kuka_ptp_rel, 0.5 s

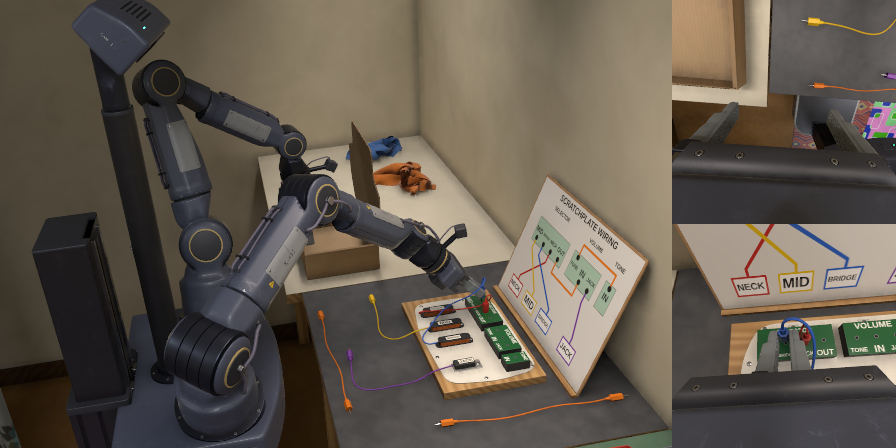R joints -51 79 -27 63 -45 25 81, 644 154 85, 71 0 -70, 0 -100 0, 12. L joints 2 -8 -21 126 -25 52 -11, 289 360 198, 8 0 -100, 0 -100 0, 110. Torso joints 576. Base. Camera 160 -1200 975, 11 89 -44, 98 -17 -8

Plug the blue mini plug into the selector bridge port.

R: PTP_REL {A1 0.11, A2 1.04, A3 -0.55, A4 -0.20, A5 -0.08, A6 -0.78, A7 0.74}
R: GRIP(0.4)
